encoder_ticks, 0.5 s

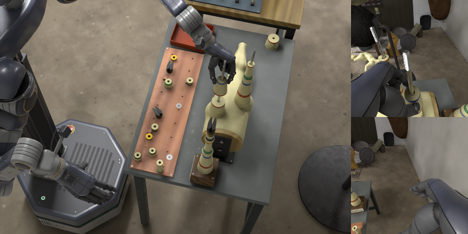R joints 99 43 -48 132 67 -100 42, 351 -337 442, 25 43 -87, 87 -50 0, 96, tips 15 -12 123, 21 106 124, 4 106 125, -13 107 122, -28 104 102. L joints 43 75 -83 88 52 -55 75, 624 120 371, 13 -49 -86, -96 -27 1, 18, tips 15 -23 125, 15 -67 126, 6 -45 62, -10 -42 56, -22 -42 51. Torso joints 678. Base. Camera 685 -826 1847, -11 46 -88, 97 25 1
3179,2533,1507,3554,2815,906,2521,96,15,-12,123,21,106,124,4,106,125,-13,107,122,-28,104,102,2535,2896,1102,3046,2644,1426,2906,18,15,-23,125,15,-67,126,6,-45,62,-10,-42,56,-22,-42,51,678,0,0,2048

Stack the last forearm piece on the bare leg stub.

3179,2532,1507,3554,2815,906,2520,96,15,-12,123,21,106,124,4,106,125,-13,107,122,-28,104,102,2539,2808,1041,3005,2558,1508,2913,3,16,-38,121,17,-52,122,6,-45,62,-11,-42,57,-21,-41,51,678,0,0,2048
